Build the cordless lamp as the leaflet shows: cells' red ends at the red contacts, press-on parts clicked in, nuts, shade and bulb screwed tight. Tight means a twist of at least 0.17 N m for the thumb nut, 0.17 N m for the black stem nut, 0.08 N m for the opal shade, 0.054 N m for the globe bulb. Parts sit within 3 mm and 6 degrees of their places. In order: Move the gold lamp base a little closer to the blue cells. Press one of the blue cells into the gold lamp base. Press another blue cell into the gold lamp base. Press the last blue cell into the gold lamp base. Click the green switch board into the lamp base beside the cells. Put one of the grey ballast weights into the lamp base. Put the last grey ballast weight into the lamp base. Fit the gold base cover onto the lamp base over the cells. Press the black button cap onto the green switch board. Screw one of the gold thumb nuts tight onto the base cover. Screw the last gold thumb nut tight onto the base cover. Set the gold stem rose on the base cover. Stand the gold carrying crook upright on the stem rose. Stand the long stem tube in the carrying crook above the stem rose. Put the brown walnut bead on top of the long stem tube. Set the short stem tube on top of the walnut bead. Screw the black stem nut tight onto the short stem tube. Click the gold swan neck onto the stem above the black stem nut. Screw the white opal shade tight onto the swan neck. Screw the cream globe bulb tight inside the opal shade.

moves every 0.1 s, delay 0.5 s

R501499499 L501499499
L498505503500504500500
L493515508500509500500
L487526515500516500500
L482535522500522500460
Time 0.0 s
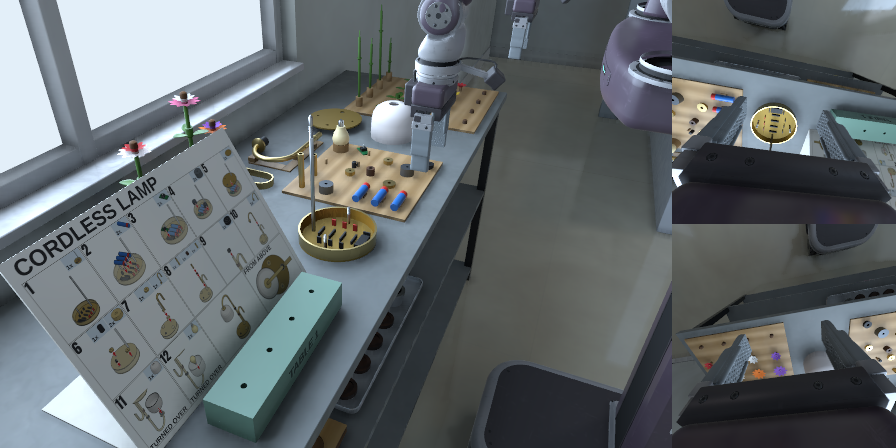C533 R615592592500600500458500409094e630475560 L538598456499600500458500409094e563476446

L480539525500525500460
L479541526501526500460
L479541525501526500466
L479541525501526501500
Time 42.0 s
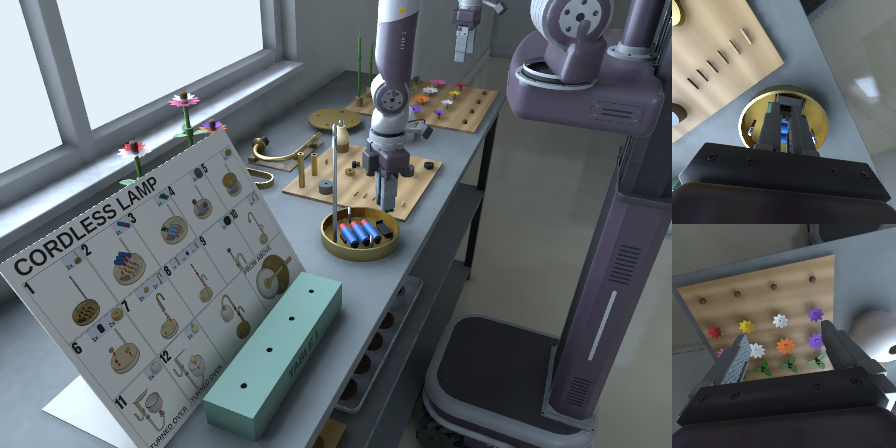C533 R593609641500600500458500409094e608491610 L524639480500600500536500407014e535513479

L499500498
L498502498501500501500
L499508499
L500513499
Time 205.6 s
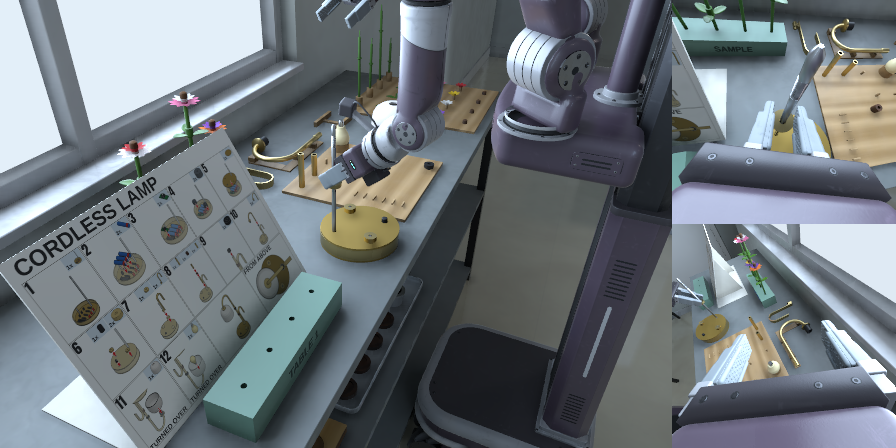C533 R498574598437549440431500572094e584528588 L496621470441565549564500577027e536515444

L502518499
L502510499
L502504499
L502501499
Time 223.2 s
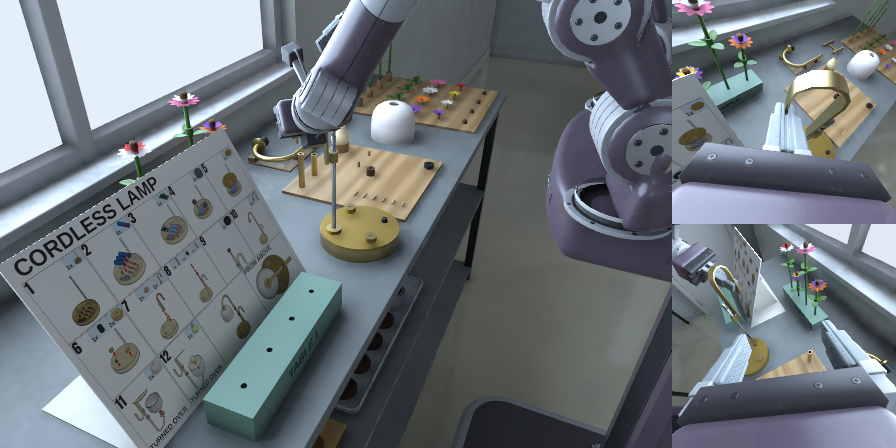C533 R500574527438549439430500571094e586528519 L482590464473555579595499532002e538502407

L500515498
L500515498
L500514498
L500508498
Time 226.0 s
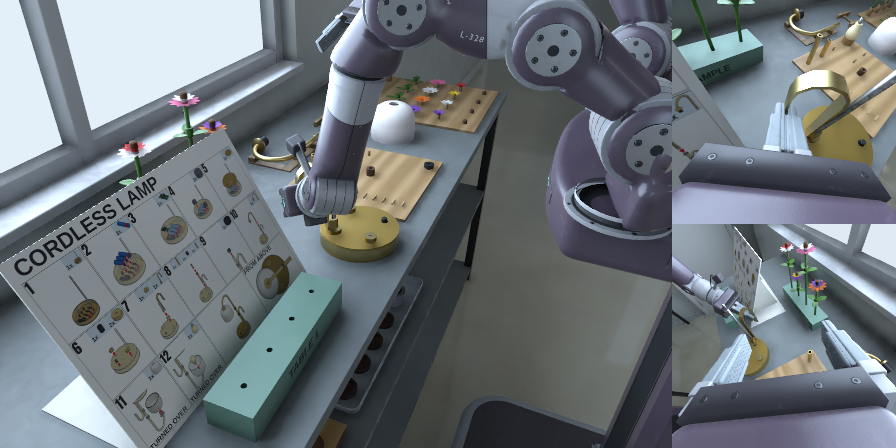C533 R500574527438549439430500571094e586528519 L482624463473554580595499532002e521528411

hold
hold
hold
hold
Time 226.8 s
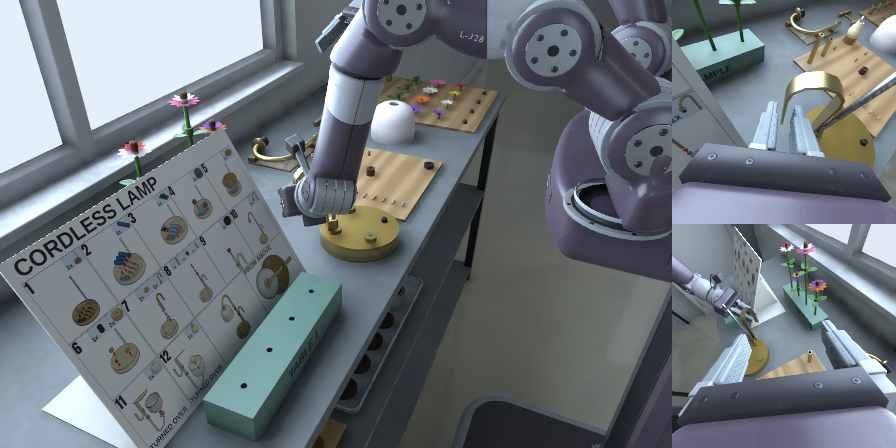C533 R500574527438549439430500571094e586528519 L481624463473555579595500532020e521528411

R492538496502517497500 L501480478500498500500
R491548495502522496460 L497481469500495500500
R491553495502524495460 L490488463500492500500
R491554496502524495460 L484495461500491500500
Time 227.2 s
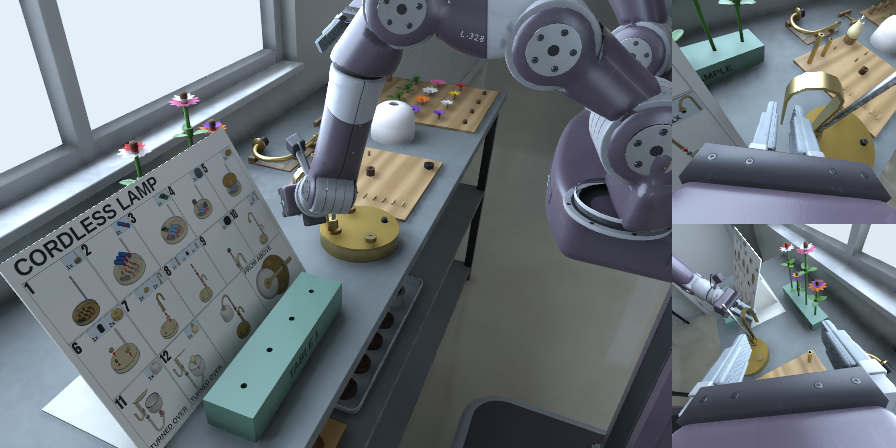C533 R500574527437549439431500572094e586528519 L482624463473555579595500532020e521528411

R491555497502525495474 L483499465500492500500
R492555497502525495500 L486500471500493500500
R493554497502525495500 L492499479500494500500
R494552498502524496500e491534480 L496499487500496500500e499500496
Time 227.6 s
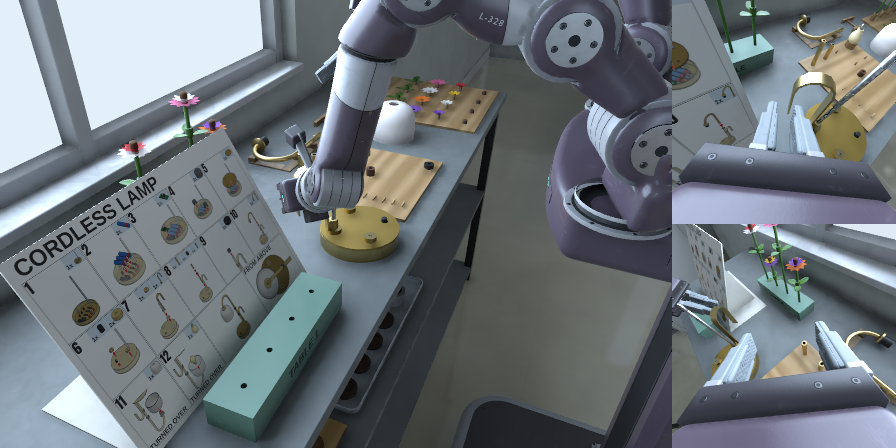C533 R496593525426553459453502588064e588530513 L481616452469555577593500538020e523520404

R494548498502521496500e490536483 L498499494e497501497
R493543499502517496500e491537485 Le497500499
R492530500501511498500e491529491 Le498500499
R493517500
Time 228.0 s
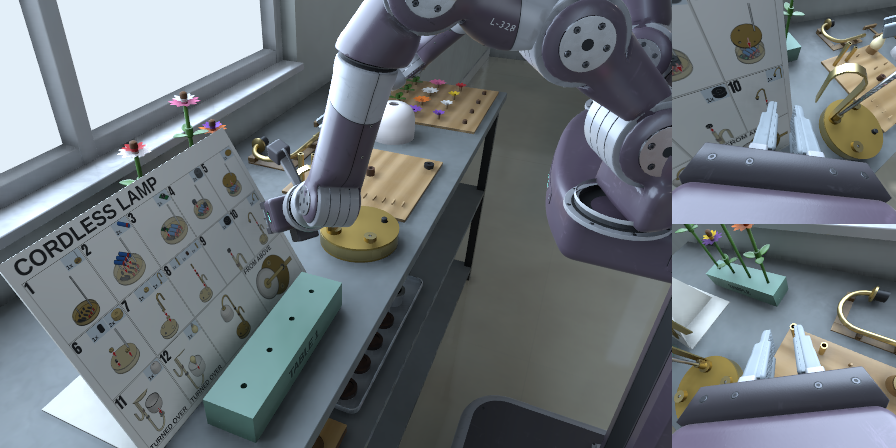C533 R491617524421560488487503599027e586538506 L474616438460555573588500548020e523520395

R495506501
hold
hold
hold
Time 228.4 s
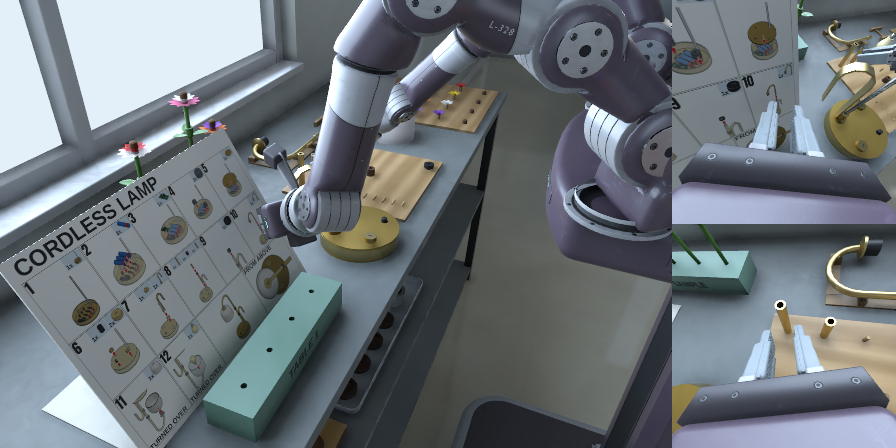C533 R488637523424564511515500599027e582553499 L473616435458555572587500550020e522520393

hold
hold
R501499501 L501499501
hold
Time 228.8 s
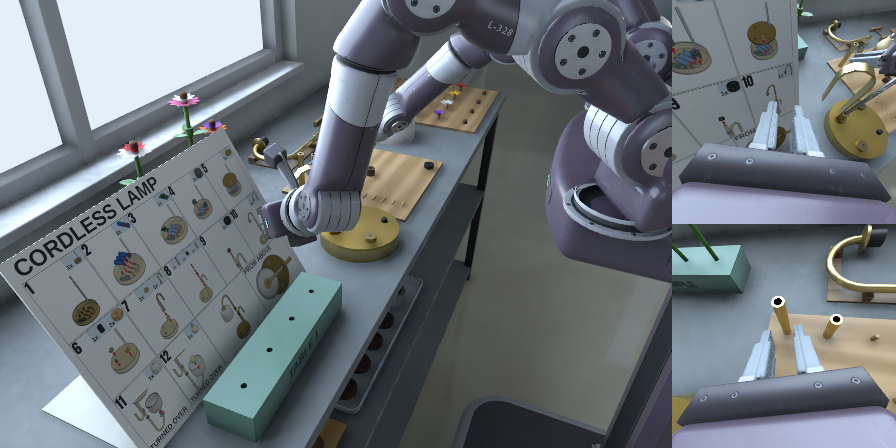C533 R486640523425564513517500599027e580558498 L473616435458555572587500550020e522520393

R501499501 L501499501
hold
hold
hold
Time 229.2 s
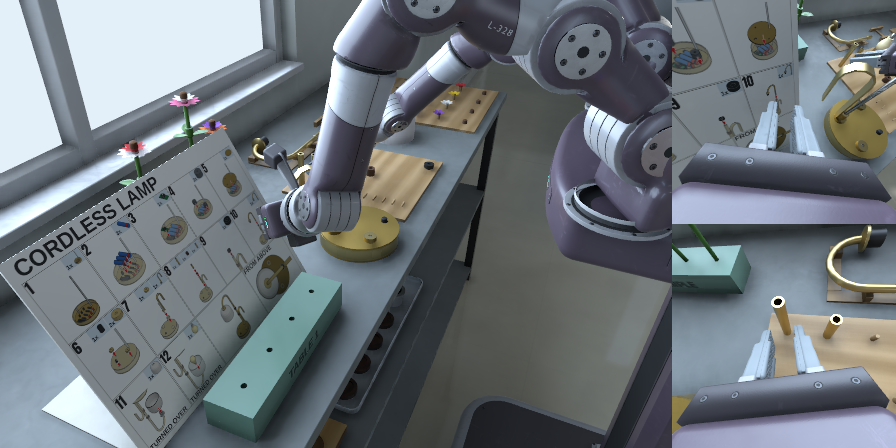C533 R486640524424564513517500599027e580558498 L473616435458555572587500550020e522520393

R498504502
R494509503
R492512503
R491511502
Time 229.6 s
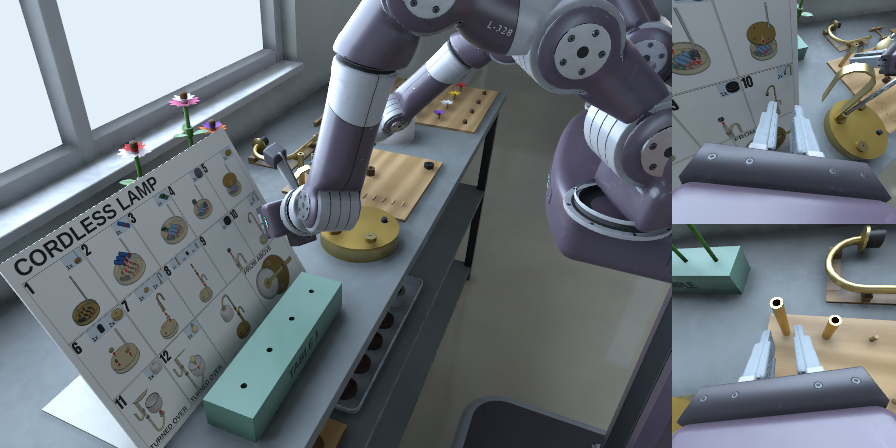C533 R486640524424564513517500599027e580558498 L473616435458555572587500550020e522520393

R492508502501500500500
R495506501
hold
hold
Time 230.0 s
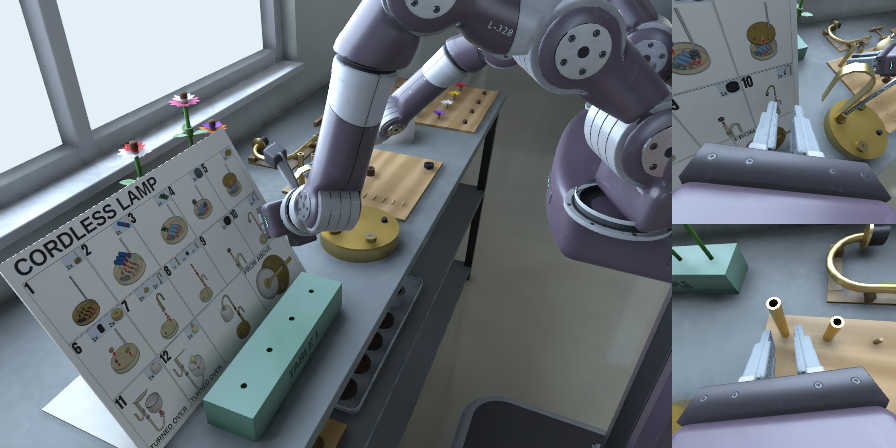C533 R483644525425564513517500599027e577562499 L473616435458555572587500550020e522520393

R501499501
R501499501500500500481
hold
hold
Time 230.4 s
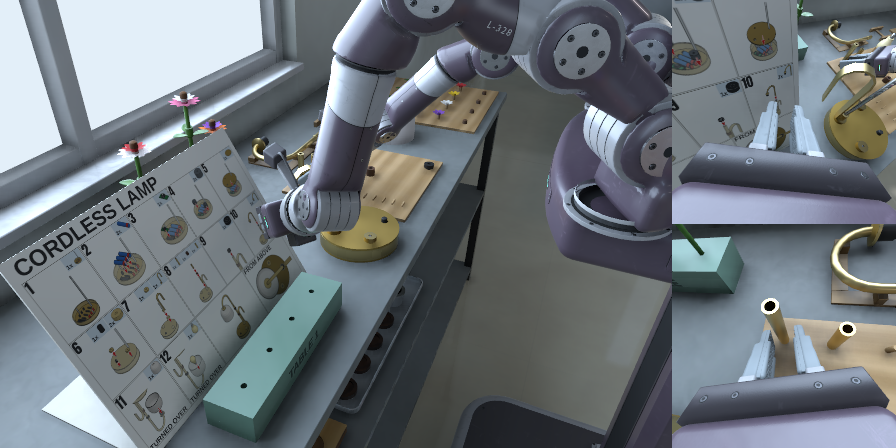C533 R480647525425565513517499599027e575565500 L473616435458555572587500550020e522520393

hold
hold
hold
R501488500
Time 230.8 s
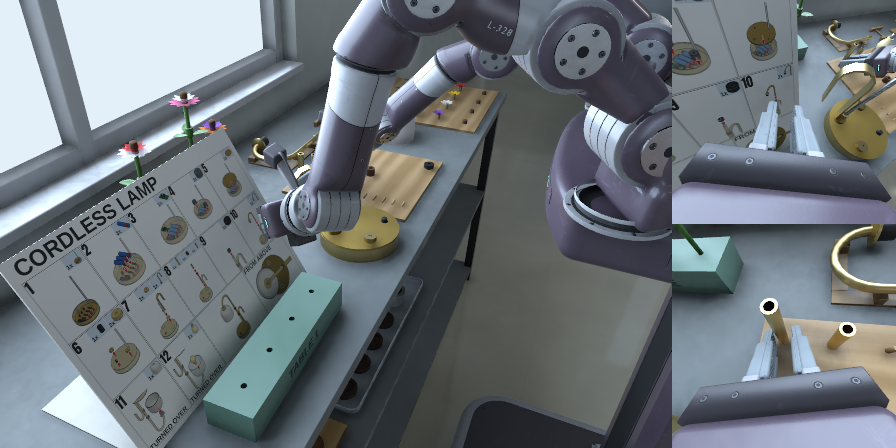C533 R480647526425565513517499599012e574566500 L473616435458555572587500550020e522520393

R502475498
R506464491500498500500
R510458482500495500500
R514459472500492500500
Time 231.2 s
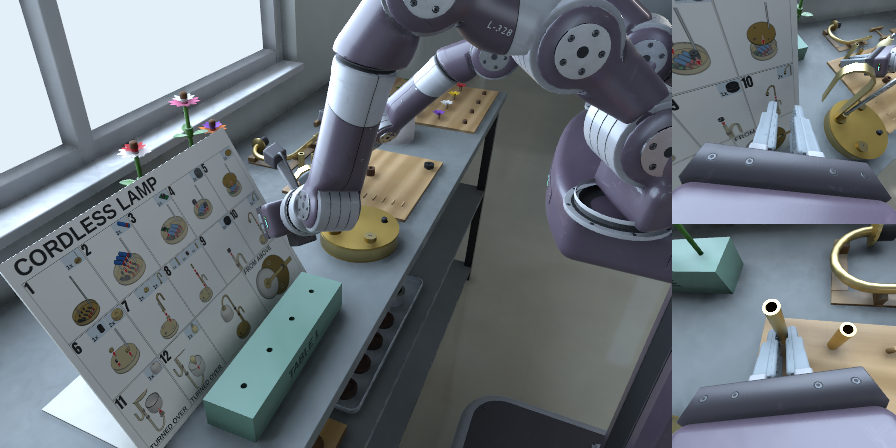C533 R480647526425565513517499599012e574566500 L473616435458555572587500550020e522520393

R518464464499490500500
R519467462499489500500
R519467461500489499500
R520467461500489499500
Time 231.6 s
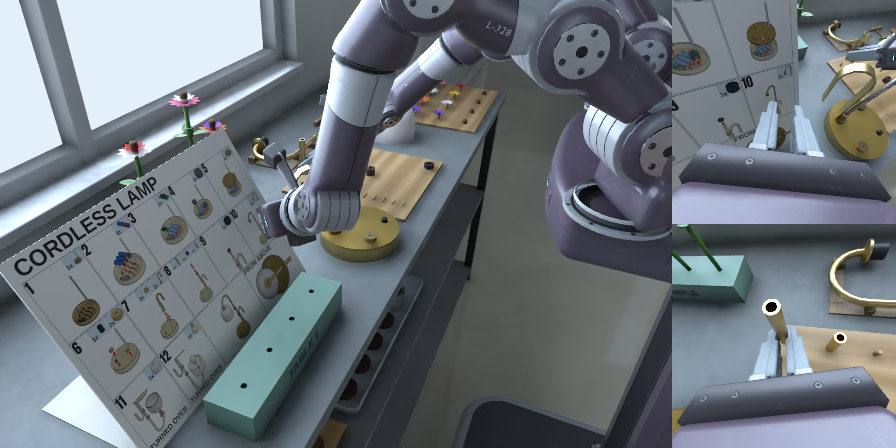C533 R482633522424564511514499599012e577552498 L473616435458555572587500550020e522520393

R520467461499489500500
R520467460499489500500
R520467460500489499500
R521467461500489499500
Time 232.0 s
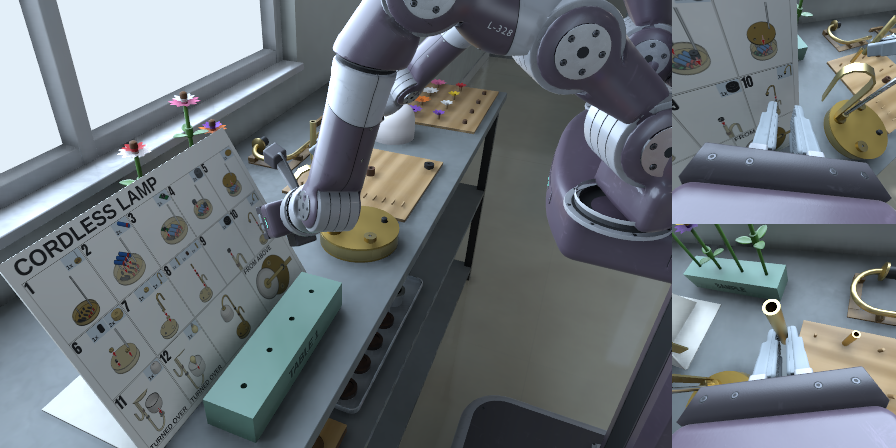C533 R489620508423564501501499600012e583539494 L473616435458555572587500550020e522520393

R521467461499488500500e514466491 Le501500500
R520467461499488500500e511464491 Le502501500
R520467462499489500500
R519470465500490500500
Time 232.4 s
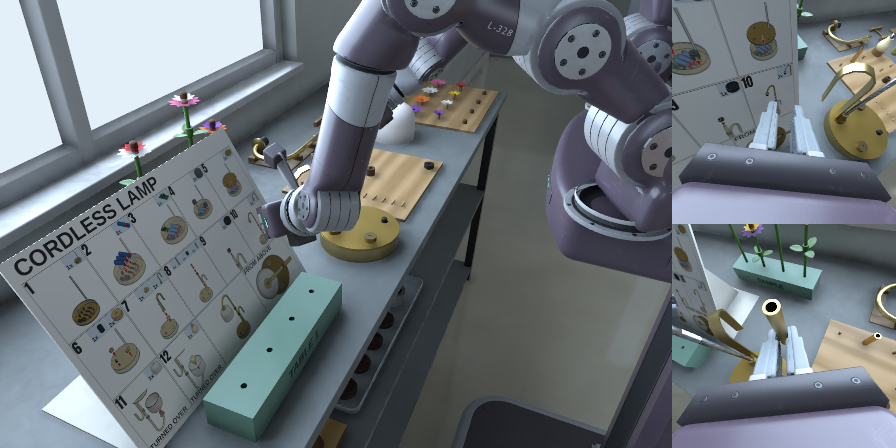C533 R497605491424564490486499599012e592525488 L473616435458555572587500550020e522520393

R517474470500491499500
R512481478499493499500
R508488486499496500500
R504494493500498500500
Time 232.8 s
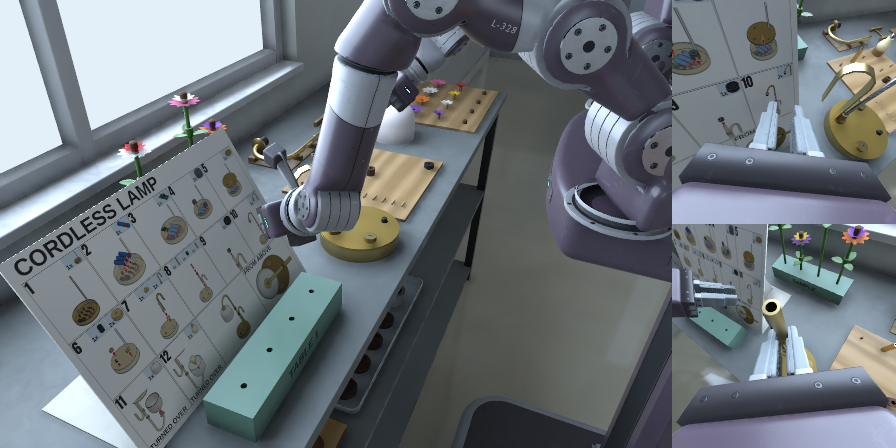C533 R506589472427564476468499595012e601507482 L473616435458555572587500550020e523520393

R502496498
hold
hold
R493500506
